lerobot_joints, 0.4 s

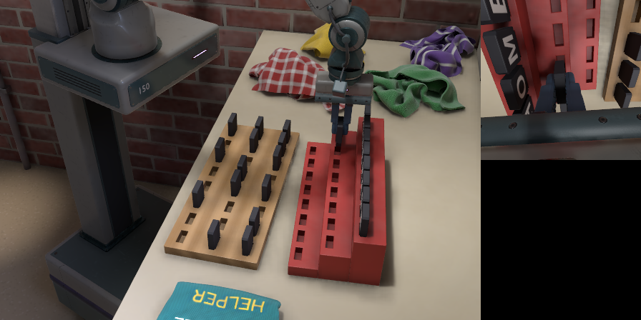R joints 0 46 12 99 -14 37 -95, 588 84 126, 0 0 -100, -90 -43 0, 11. Torso joints 575. Base. Camera 1021 -840 821, -48 63 -61, 81 59 -3
{"j1.pos": -0.4, "j2.pos": 45.5, "j3.pos": 11.9, "j4.pos": 98.5, "j5.pos": -14.0, "j6.pos": 37.3, "j7.pos": -95.4, "grip.pos": 10, "t1.pos": 574.9, "forward.pos": 0.0, "left.pos": 0.0, "turn_left.pos": 0.0}

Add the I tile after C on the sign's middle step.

{"j1.pos": -0.5, "j2.pos": 45.8, "j3.pos": 11.8, "j4.pos": 98.6, "j5.pos": -14.1, "j6.pos": 36.7, "j7.pos": -95.2, "grip.pos": 0, "t1.pos": 574.9, "forward.pos": -0.1, "left.pos": 0.0, "turn_left.pos": 0.0}
